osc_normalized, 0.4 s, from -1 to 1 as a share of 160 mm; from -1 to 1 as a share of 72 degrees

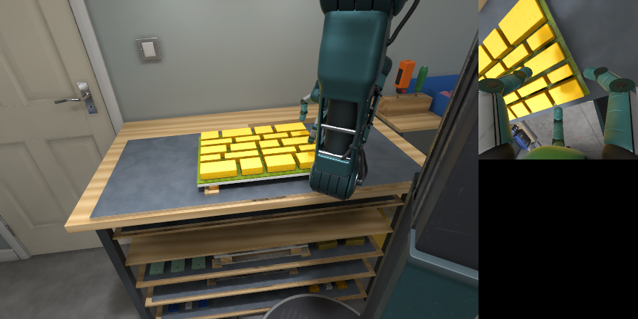R 190 -277 1030, 25 -11 -96, -88 40 -27, 96, tips 0 -56 153, 48 28 153, -50 29 153. Base. Camera 12 450 1404, 45 -70 -55, -86 -50 -5

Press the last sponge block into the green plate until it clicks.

[0.128, -0.178, 0.380, 0.000, 0.000, 0.000, -0.67, 0.000, -0.051, 0.001, 0.042, 0.026, -0.005, -0.036, 0.023, 0.000, 0.000, 0.000, 0.000]
